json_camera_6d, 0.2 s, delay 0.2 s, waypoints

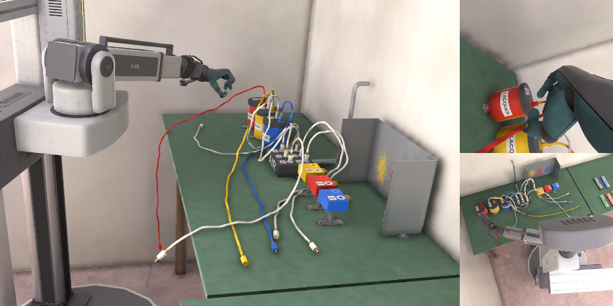R 1 -241 2070, 62 74 28, 48 -63 61, 8, tips 17 29 104, 18 67 105, 7 36 87, -8 31 78, -18 32 70. Base. Camera 1518, 5 -92 -38
{"arm": {"position": [0.001, -0.241, 2.070], "rotation": [-0.622, 0.239, 0.746, 0.483, -0.632, 0.606], "gripper": 0.008, "thumb": [0.017, 0.029, 0.104], "index": [0.018, 0.067, 0.105], "middle": [0.007, 0.036, 0.087], "ring": [-0.008, 0.031, 0.078], "little": [-0.018, 0.032, 0.070]}, "base": [0.000, 0.000, 0.000]}

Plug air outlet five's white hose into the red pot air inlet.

{"arm": {"position": [-0.027, -0.224, 2.069], "rotation": [-0.577, -0.044, 0.815, 0.690, -0.560, 0.459], "gripper": 0.009, "thumb": [0.018, 0.028, 0.104], "index": [0.017, 0.067, 0.105], "middle": [0.007, 0.036, 0.087], "ring": [-0.008, 0.031, 0.077], "little": [-0.018, 0.033, 0.071]}, "base": [0.000, 0.000, 0.000]}
